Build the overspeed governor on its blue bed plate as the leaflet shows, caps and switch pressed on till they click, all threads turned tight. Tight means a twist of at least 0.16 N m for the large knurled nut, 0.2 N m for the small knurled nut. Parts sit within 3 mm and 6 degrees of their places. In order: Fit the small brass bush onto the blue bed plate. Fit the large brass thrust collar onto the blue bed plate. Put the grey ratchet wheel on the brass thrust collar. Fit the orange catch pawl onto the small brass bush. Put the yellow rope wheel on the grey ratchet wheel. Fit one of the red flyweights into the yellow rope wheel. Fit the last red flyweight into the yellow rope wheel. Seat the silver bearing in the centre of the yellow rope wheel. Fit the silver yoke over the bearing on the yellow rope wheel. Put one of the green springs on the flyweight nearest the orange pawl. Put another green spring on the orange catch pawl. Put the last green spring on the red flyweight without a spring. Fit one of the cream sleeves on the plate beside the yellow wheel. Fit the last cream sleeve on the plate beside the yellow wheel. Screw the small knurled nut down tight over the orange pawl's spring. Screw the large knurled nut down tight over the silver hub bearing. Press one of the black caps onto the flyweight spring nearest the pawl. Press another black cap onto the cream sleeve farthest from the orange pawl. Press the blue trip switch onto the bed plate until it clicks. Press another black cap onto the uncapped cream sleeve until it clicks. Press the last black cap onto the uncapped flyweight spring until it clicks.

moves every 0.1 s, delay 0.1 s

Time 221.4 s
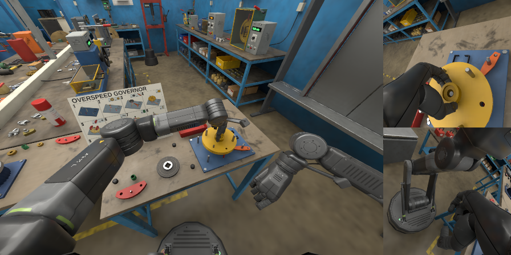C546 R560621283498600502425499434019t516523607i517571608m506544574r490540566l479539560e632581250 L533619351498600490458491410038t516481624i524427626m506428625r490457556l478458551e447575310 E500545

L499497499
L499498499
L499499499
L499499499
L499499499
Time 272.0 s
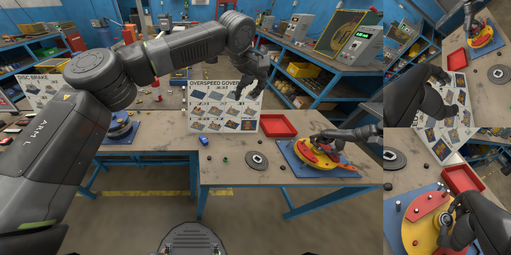C546 R649627338492599490448505585017t518524607i517567608m506545562r490543556l478542551e634565256 L548563351497599514406502465051t515486625i523420626m506420626r490460566l479461560e455530309 E500545

hold
R499499499
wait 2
Rt500506498i501494498
R499498499t500502499i500498499
Rt500499500i500501500
R499497499t500498500
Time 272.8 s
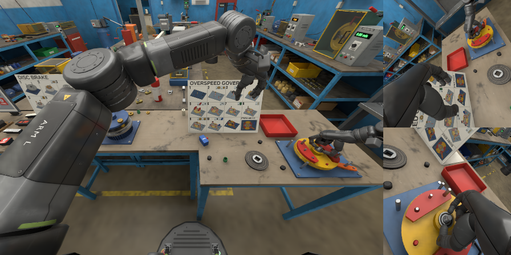C546 R649628339493599490448505585017t519524607i517567608m506545562r490543556l478542551e634565257 L548563351497599514406502465051t515486625i523420626m506420626r490460566l479461560e455530309 E500545

R498493499t500497500i500502500
R498488498t500497500i500503500
R498483498t498495500i499507500m500499505r500499502l500499501
R497479498t498497500m500498507r500498506l501498505
R489477497501500499500m500498507r500498505l501498504
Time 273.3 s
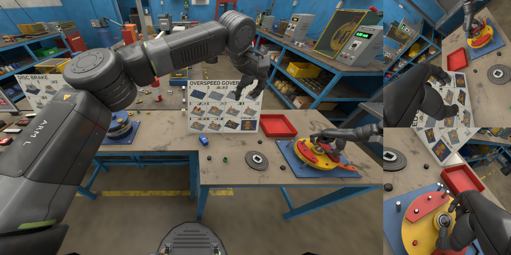C546 R649624338493599490448505585023t518520607i517572608m506545563r490543556l478542551e634564256 L548563351497599514406502465051t515486625i523420626m506420626r490460566l479461560e455530309 E500545

R479478495t499500499m500500506r500497504l501499506
R470480492502500498500m500500505r500499505
R463480491503500498500l500499504
R457480490504500498500r500501503l500500502
R453479489504500498500
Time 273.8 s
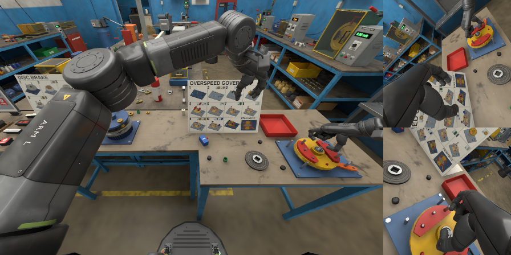C546 R638614336496600492448504586026t516518606i516575608m506543573r490540564l479539558e637558246 L548563351497599514406502465051t515486625i523420626m506420626r490460566l479461560e455530309 E500545

R449479488504500497500
R449482488504500498500
R456492490503500499500
R469502493
R484505496
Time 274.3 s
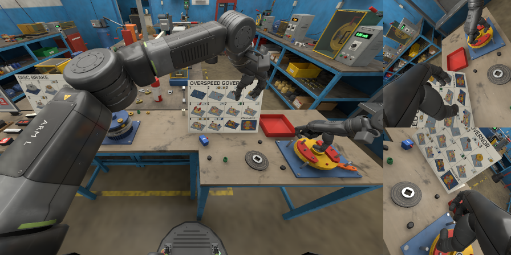C546 R615606331500600499449500586026t516518606i516575608m506543574r490540566l478539559e638552235 L548563351497599514406502465051t515486625i523420626m506420626r490460566l479461560e455530309 E500545

R494502498500500500500
hold
hold
hold
hold
hold
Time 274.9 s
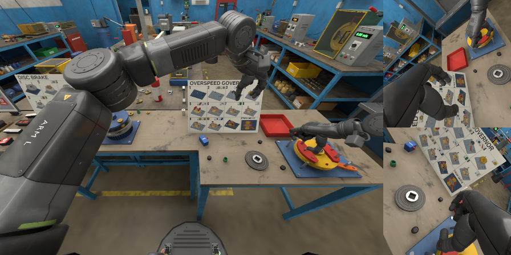C546 R611608330500600499449500586026t516518606i516575608m506543574r490540566l478539559e638552235 L548563351497599514406502465051t515486625i523420626m506420626r490460566l479461560e455530309 E500545

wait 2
B501502501
B504508504
B508516508
B513526513
B517534518
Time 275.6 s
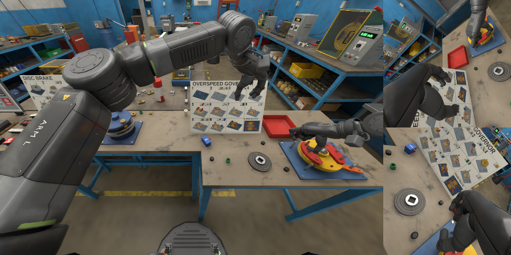C546 R610608330499600500449500586026t516518606i516575608m506543574r490540566l478539559e637552235 L547563351497599514406502465051t515486625i523420626m506420626r490460566l479461560e454530309 E500545

B520543523
B523549526
B526555529
B527558530
B528562532
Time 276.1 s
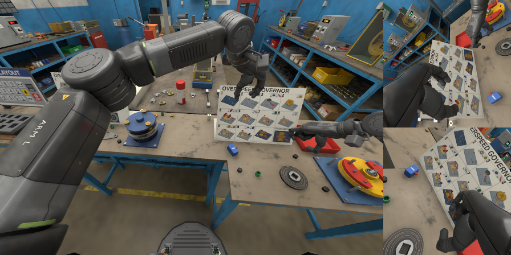C546 R611607330500600500449500586026t516518606i516575608m506543574r490540566l478539559e641552232 L548563351497599514406502465051t515486625i523420626m506420626r490460566l479461560e458530308 E500545

B530565534
B530565534
B530565534
B530564533
B528560531
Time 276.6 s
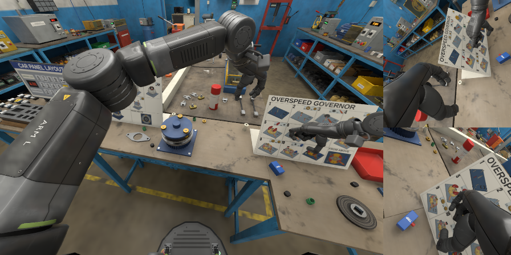C546 R611608330500600499449500586026t516518606i516575608m506543574r490540566l478539559e641552231 L548563351497599514406502465051t515486625i523420626m506420626r490460566l479461560e459530307 E500545

B526556529
B523549526
B521543522
B517535518
B513527514
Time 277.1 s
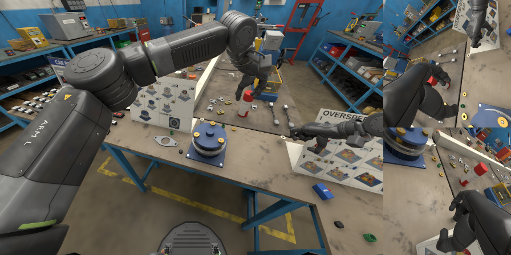C546 R612607329500600499449500586026t516518606i516575608m506543574r490540566l478539559e641551232 L549563351497599514406502465051t515486625i523420626m506420626r490460566l479461560e459530307 E500545

B508517510
B504509505
hold
hold
hold
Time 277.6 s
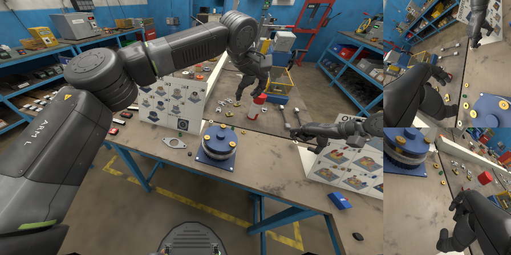C546 R612608329500600499449500586026t516518606i516575608m506543574r490540566l478539559e639551234 L549563351497599514406502465051t515486625i523420626m506420626r490460566l479461560e456530308 E500545

hold
hold
hold
hold
hold
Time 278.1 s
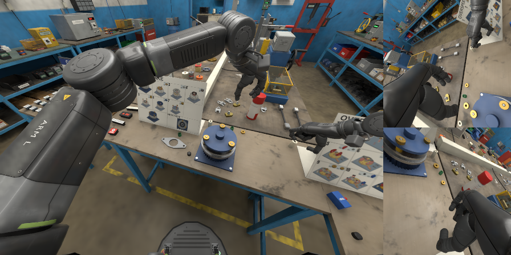C546 R611607330500600499449500586026t516518606i516575608m506543574r490540566l478539559e638552235 L548563351497599514406502465051t515486625i523420626m506420626r490460566l479461560e455530309 E500545

L485507503500493500500t500499500i500502500m500502500
L469518510499484500500t500495500i500505500m500506500
L454532516498474499500i500505500
L449542517498466498500t500495500i500506500m500506500
L449546517498461498500t500496500i500505500m500505500e471501500
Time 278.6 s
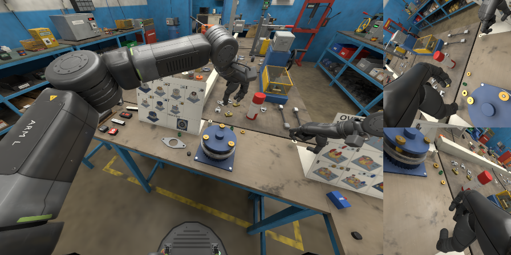C546 R611608330500600499449500586026t516518606i516575608m506543574r490540566l478539559e638552235 L535572356494599511418502443042t515482625i523425626m506426626r490460566l479461560e446532310 E500545

L453544515497458498500t500496500
L456541515498457498500t500497499i500503499m500503499
L458540514498457498500t500493499i500504499m500504499r500500498l500500498
L457540515499458497500t500499500i501500500m500500499r500500501l500500499
L456541515499457497500i500499500r500500501e499515503
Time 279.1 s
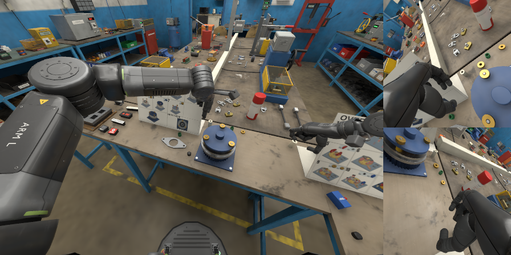C546 R611608330500600499449500586026t516518606i516575608m506543574r490540566l478539559e638552235 L512594363494600503477501403028t515475624i523432625m506432625r490460565l479461559e435535310 E500545

L454542515500457497500m500498500r500500501l500500501e503518504
L453543515500458497500e503521504
L452547515500460498500
L453547515501463498500
L463544511501472498500
